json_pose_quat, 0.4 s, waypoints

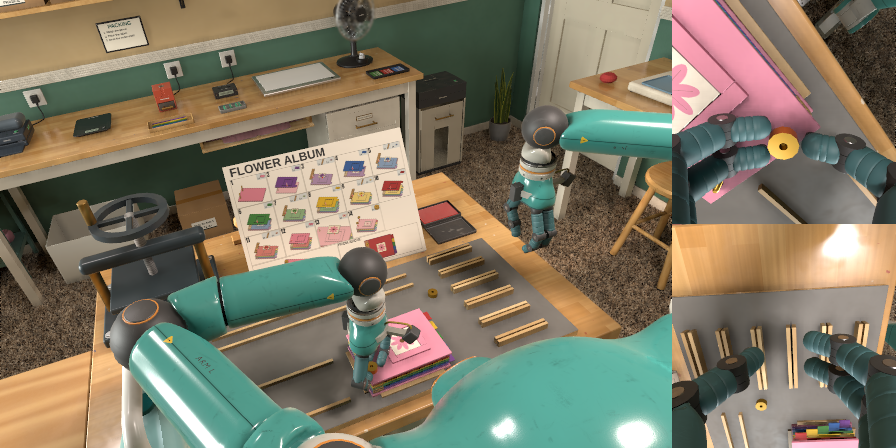R 430 -292 1029, 1 1 -100, -100 1 -1, 30, tips 0 -24 145, 12 23 146, -12 23 147. L 337 82 934, 1 -1 -100, -73 68 -1, 20, tips 0 21 129, 12 -17 131, -12 -17 131. Base. Camera -157 262 1638, 78 -23 -59, -35 -93 -10
{"right": {"position": [0.430, -0.292, 1.029], "rotation": [0.007, -0.702, 0.712, -0.001], "gripper": 0.030, "thumb": [0.000, -0.024, 0.145], "index": [0.012, 0.023, 0.146], "middle": [-0.012, 0.023, 0.147]}, "left": {"position": [0.337, 0.082, 0.934], "rotation": [0.001, -0.400, 0.917, -0.005], "gripper": 0.020, "thumb": [0.000, 0.021, 0.129], "index": [0.012, -0.017, 0.131], "middle": [-0.012, -0.017, 0.131]}, "base": [0.000, 0.000, 0.000]}

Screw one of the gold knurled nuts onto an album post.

{"left": {"rotation": [0.000, -0.760, 0.650, -0.004], "gripper": 0.021, "thumb": [0.000, 0.020, 0.129], "index": [0.012, -0.018, 0.131], "middle": [-0.012, -0.018, 0.131]}}
